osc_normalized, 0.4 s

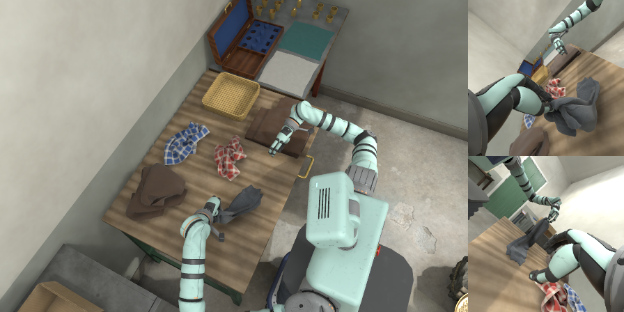R 405 -326 927, 15 55 -82, 22 79 57, 49, tips 13 9 104, 17 70 105, 4 70 105. L 490 27 1012, 5 -24 -97, -17 95 -24, 0, tips 10 -31 105, 18 -41 105, 2 -41 105. Base. Camera 185 371 2148, 26 -43 -86, -89 -45 -5

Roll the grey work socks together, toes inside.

[0.000, 0.000, 0.000, 0.000, 0.000, 0.000, -0.22, 0.000, 0.000, 0.000, 0.000, 0.000, 0.000, 0.000, 0.000, 0.000, -0.060, 0.266, -0.221, 0.037, 0.012, 0.029, 1.00, 0.000, 0.000, 0.000, 0.000, 0.000, 0.000, 0.000, 0.000, 0.000, 0.000, 0.000, 0.000]
